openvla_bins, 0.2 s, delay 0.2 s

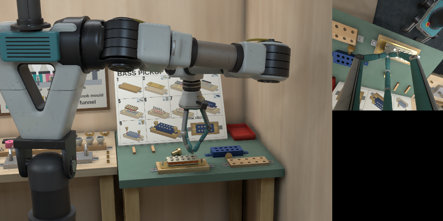R 87 128 1713, 2 96 27, -100 0 6, 4, tips 0 -8 199, 7 4 199, -7 4 199. Base. Camera 653, -3 -96 -27

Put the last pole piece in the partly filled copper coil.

128 132 129 128 128 128 4 128 128 128 128 128 128 128 128 128 128 128 128
